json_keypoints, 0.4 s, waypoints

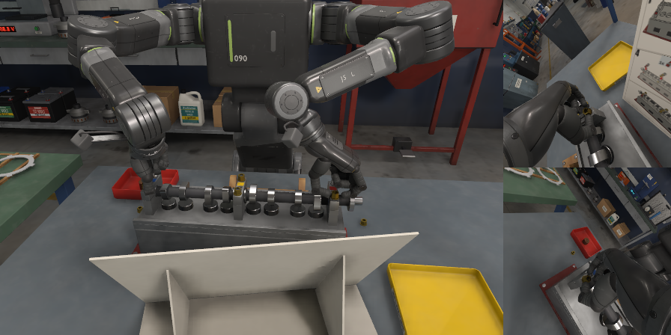R 470 -186 161, 0 1 -100, -88 -47 -1, 9, tips 17 30 106, 18 64 108, 6 43 74, -10 40 66, -21 39 59. L 467 206 160, 0 0 -100, -3 -100 0, 9, tips 18 -29 106, 18 -64 108, 6 -43 74, -10 -40 66, -21 -39 59. Base. Camera 1079 128 582, -86 -13 -50, -13 99 -2
{"right": {"points": [469.9, -187.4, 281.2, 482.9, -179.1, 161.3, 457.2, -192.8, 161.2], "thumb": [17.3, 29.8, 106.2], "index": [17.6, 64.4, 107.7], "middle": [6.3, 43.5, 73.7], "ring": [-9.6, 40.3, 65.6], "little": [-21.4, 38.6, 59.4]}, "left": {"points": [466.5, 205.7, 280.0, 466.5, 191.2, 160.0, 467.4, 220.3, 160.0], "thumb": [17.7, -29.5, 106.2], "index": [17.6, -64.0, 107.9], "middle": [5.8, -43.2, 73.8], "ring": [-9.7, -40.0, 65.8], "little": [-21.0, -39.4, 59.2]}, "base": [0.0, 0.0, 0.000]}

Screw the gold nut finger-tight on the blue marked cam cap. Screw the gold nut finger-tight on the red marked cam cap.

{"right": {"points": [470.6, -187.1, 281.9, 483.1, -179.1, 161.9, 458.1, -193.7, 161.8], "thumb": [17.0, 29.2, 106.2], "index": [17.4, 64.2, 107.5], "middle": [6.3, 43.6, 74.0], "ring": [-9.7, 40.3, 65.8], "little": [-21.2, 38.6, 59.5]}, "left": {"points": [465.8, 204.7, 281.3, 466.4, 190.4, 161.3, 466.1, 219.5, 161.3], "thumb": [17.7, -29.4, 106.2], "index": [17.0, -64.5, 107.8], "middle": [5.7, -43.4, 74.0], "ring": [-9.8, -39.9, 66.0], "little": [-21.5, -39.3, 58.7]}, "base": [0.1, -0.1, 0.000]}
